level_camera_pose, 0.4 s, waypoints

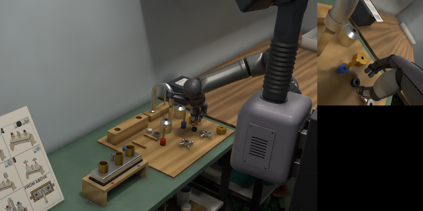R 204 876 1644, 0 100 0, 47 0 88, 30, tips 12 18 105, 20 61 106, 5 61 105, -8 34 55. Base. Camera 928, 3 45 89, 100 -7 0
R551719661500600500547500588030t500500500i500500500m500500500r500500500 B500500500

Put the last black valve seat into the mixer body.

R551727661500600500548500588030r500500499
